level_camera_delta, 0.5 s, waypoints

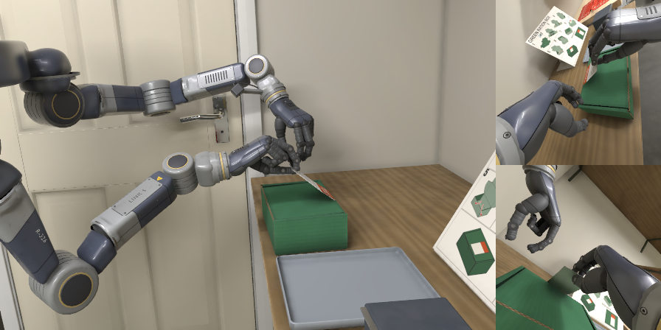R 77 283 966, 85 53 5, 52 -85 11, 0, tips 16 43 123, 24 53 125, 6 53 125, -10 43 56, -22 42 51. L 93 291 1103, 4 100 -4, -64 6 77, 31, tips 15 -24 124, 24 -70 125, 6 -70 125, -10 -40 66, -21 -39 60. Base. Camera 1247, -2 27 96, 100 6 0

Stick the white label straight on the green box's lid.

R478538498499501512501t501518492i497490495m500490494r500500501l500500500 L500500500500500500501t500500500i500500500m500500500l500500500 B500500500
